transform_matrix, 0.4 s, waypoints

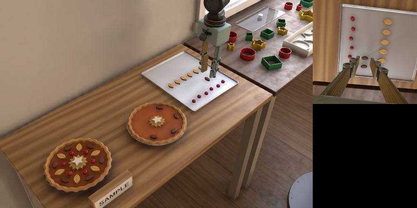R 266 -719 62, 1 1 -100, -5 -100 -1, 43. Camera 1292 67 998, -49 -55 -67, -74 67 -1
matrix: 0.999 -0.046 0.010 0.266 -0.047 -0.999 0.007 -0.719 0.010 -0.007 -1.000 0.062; gripper: 0.043

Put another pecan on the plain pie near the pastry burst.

matrix: 0.994 -0.108 -0.001 0.263 -0.108 -0.994 0.001 -0.717 -0.001 -0.001 -1.000 0.030
